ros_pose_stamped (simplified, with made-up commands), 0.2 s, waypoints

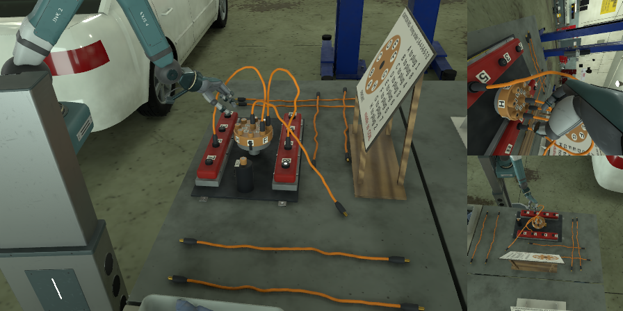R 294 -477 1065, -21 -62 -75, 92 -39 6, 16, tips 15 25 124, 15 69 125, 6 43 74. Base. Camera -894 -568 1660, 84 7 -55, 3 -100 -7
pose: {position: {x: 0.2937, y: -0.4772, z: 1.0653}, orientation: {x: 0.786, y: 0.510, z: -0.274, w: 0.218}}
gripper: {position: 0.0163}
thumb: {thumb_x: 0.0155, thumb_y: 0.0249, thumb_z: 0.1239}
index: {index_x: 0.0154, index_y: 0.0689, index_z: 0.1252}
middle: {middle_x: 0.0062, middle_y: 0.0435, middle_z: 0.0739}
base: {forward: 0.0000, left: 0.0000, turn_left: 0.000}

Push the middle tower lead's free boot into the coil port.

pose: {position: {x: 0.2890, y: -0.4753, z: 1.0693}, orientation: {x: 0.788, y: 0.505, z: -0.275, w: 0.218}}
gripper: {position: 0.0164}
thumb: {thumb_x: 0.0152, thumb_y: 0.0252, thumb_z: 0.1240}
index: {index_x: 0.0154, index_y: 0.0685, index_z: 0.1252}
middle: {middle_x: 0.0064, middle_y: 0.0438, middle_z: 0.0734}
